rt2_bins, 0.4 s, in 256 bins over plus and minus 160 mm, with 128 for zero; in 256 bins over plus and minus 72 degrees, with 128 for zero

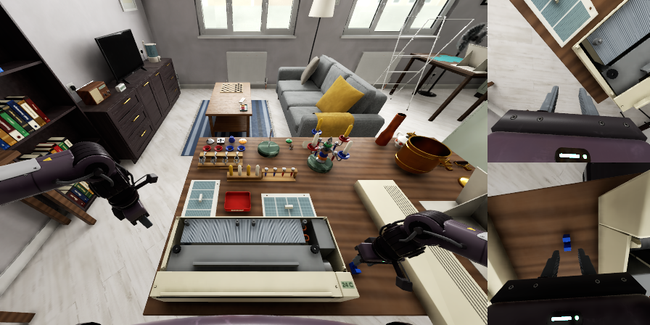R 295 -426 89, 0 0 -100, 4 100 0, 36. L 395 340 213, 0 0 -100, -71 -70 0, 40. Base. Head 0 45. Camera 135 -1 754, 70 0 -71, 0 -100 0

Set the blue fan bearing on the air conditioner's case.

0 127 127 121 128 128 128 172 128 128 128 128 128 128 163 128 128 128 128 128
